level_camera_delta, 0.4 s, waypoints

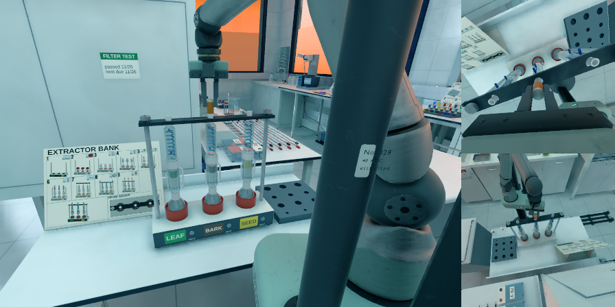R -62 110 709, 0 100 0, 100 0 0, 22. Base. Camera 569, 0 36 93, 100 -1 0

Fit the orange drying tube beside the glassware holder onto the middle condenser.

R500502500500500500522 B500500500
